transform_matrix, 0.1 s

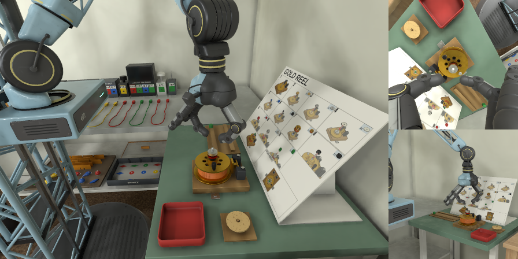R 540 -179 140, 1 0 -100, -68 73 0, 34, tips 0 -34 158, 30 122 160, 0 24 160, -30 124 157. Camera 444 -643 420, 9 88 -47, 99 -12 -4
matrix: -0.732 -0.681 0.006 0.540 -0.682 0.732 0.001 -0.179 -0.005 -0.004 -1.000 0.140; gripper: 0.034; thumb: 0.000 -0.034 0.158; index: 0.030 0.122 0.160; middle: 0.000 0.024 0.160; ring: -0.030 0.124 0.157

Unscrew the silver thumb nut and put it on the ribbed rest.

matrix: -0.731 -0.682 0.007 0.540 -0.682 0.731 0.000 -0.179 -0.005 -0.005 -1.000 0.133; gripper: 0.027; thumb: 0.000 -0.027 0.158; index: 0.030 0.125 0.157; middle: 0.000 0.023 0.160; ring: -0.030 0.124 0.158
